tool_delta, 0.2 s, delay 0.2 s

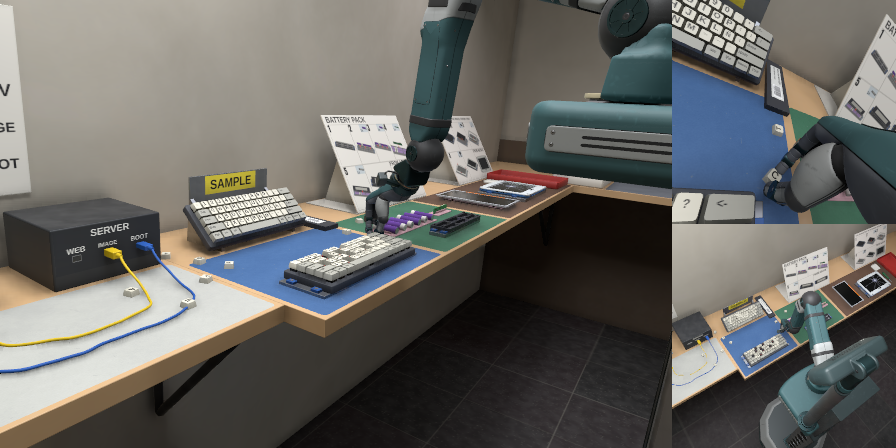R 102 303 1085, -11 99 -4, -41 -1 91, 5, tips 17 33 124, 16 61 125, 7 44 72. Camera 1138, 1 25 97, 100 -6 0

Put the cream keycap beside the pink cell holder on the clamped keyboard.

R502499501498464448497t499502500i500498500m500499500
